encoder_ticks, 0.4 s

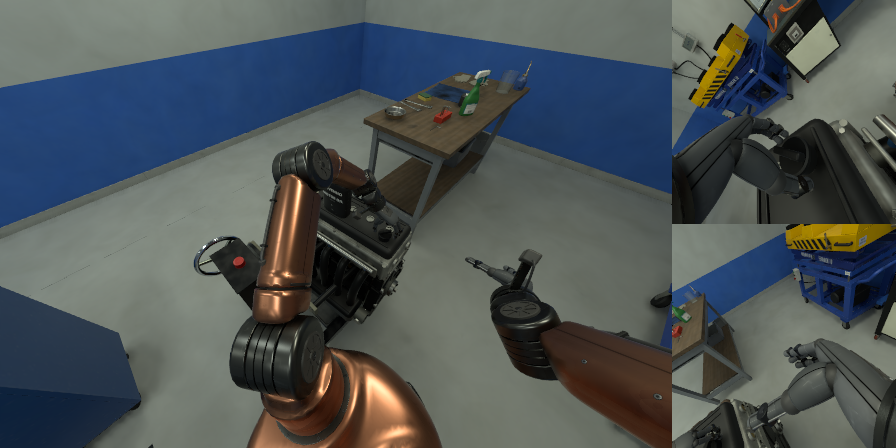R joints -48 15 -20 141 47 -31 48, 439 -1 1186, 53 72 -45, 63 -69 -35, 81, tips 13 -10 103, 18 89 104, 3 90 105, -11 90 102. L joints 33 49 12 82 15 45 -106, 525 290 967, 1 0 -100, -38 92 -1, 61, tips 13 -3 104, 20 -76 105, 5 -76 105, -9 -33 55. Torso joints 218. Camera 36 55 1605, 46 46 -76, 71 -71 0
1499,2219,1820,3652,2583,1694,2596,81,13,-10,103,18,89,104,3,90,105,-11,90,102,2426,2600,2181,2979,2218,2560,841,61,13,-3,104,20,-76,105,5,-76,105,-9,-33,55,218

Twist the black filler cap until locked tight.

1499,2219,1820,3652,2583,1694,2596,81,13,-10,103,18,89,104,3,90,105,-11,90,102,2443,2505,2210,3235,2427,2101,1048,60,13,-3,104,20,-76,105,5,-75,105,-8,-34,55,218
